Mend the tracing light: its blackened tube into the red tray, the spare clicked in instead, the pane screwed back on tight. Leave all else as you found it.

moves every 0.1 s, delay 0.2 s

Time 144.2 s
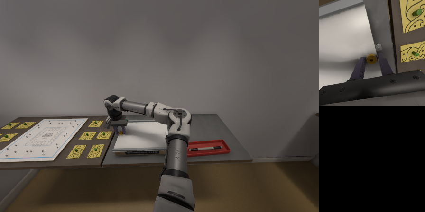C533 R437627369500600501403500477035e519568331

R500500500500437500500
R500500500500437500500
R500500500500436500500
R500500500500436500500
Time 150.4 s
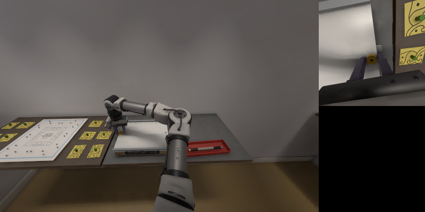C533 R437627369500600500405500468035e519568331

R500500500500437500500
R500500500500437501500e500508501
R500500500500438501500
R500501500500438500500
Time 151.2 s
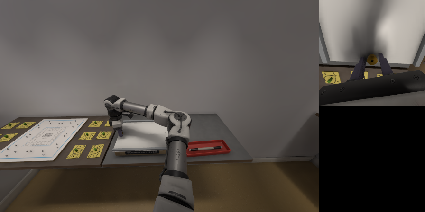C533 R437627369500600500550500413035e519572331

R500500500500438500500
R500500500500438500500
R500500500500442500465
R500500500500462500500
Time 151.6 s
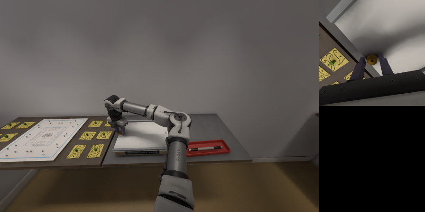C533 R437627369500600500599500484035e519573331

R500500500500484500500
hold
hold
hold
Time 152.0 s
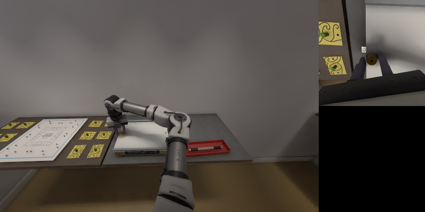C533 R437627369500600500596500529024e519573331

R500500500500505500500
R500500500500525500500
R500500500500548500500e500500500
R500500500500560500500
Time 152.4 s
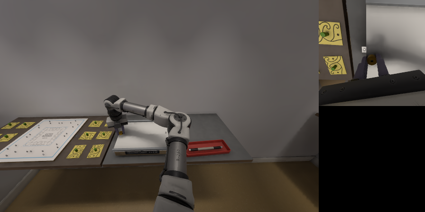C533 R437627369500600500597500524023e519573331

R500500500500563500500
R500500500500563500500
R500500500500564500500
R499500500500564500500e500500500
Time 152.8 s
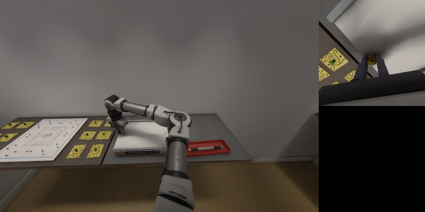C533 R437627369500600500583500444023e519571331

R499500500500563500500
R499500500500563500500
R499500501500563500500
R499500501500563500500
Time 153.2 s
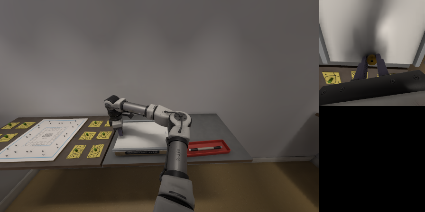C533 R437627369500600500508500400023e519571331

R499500501500563500500
R499500501500564500500
R499500501500564500500
R499500502500563500500e499499500
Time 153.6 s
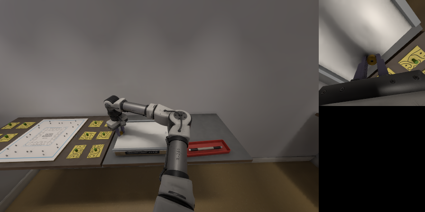C533 R438627369500600500427500432023e519569331

R499500502500559500500
R499500502500539500500
hold
R500500502500503500500
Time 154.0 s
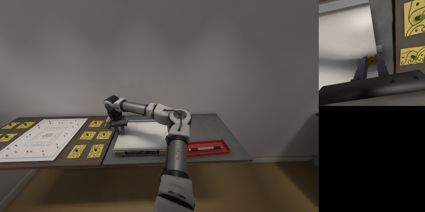C533 R437627369500600500401500513023e519568331

hold
hold
R500500502500524500500
R500500502500547500500
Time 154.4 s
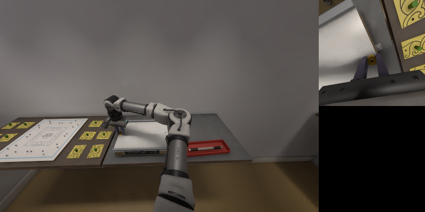C533 R437627369500600500401500516023e519568331

R500500502500559500500
R500500502500557500500
R500500501500539500500
hold
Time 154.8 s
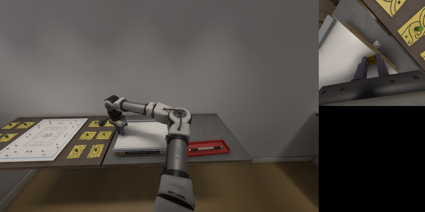C533 R437627369500600500428500569025e519566331

hold
hold
R499500500500501500511
hold
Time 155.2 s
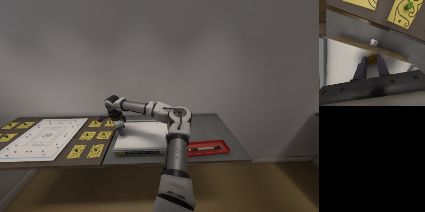C533 R438627369500600500446500584025e519566331

hold
hold
hold
hold
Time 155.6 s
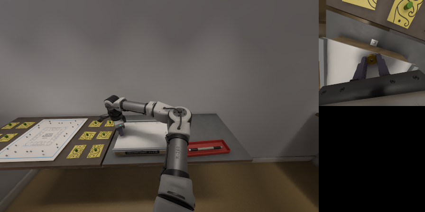C533 R437627369500600500446500584036e519565331

R500498500500497500500
R500493500500492500500
R501486500500484500500
R501478500500474500500
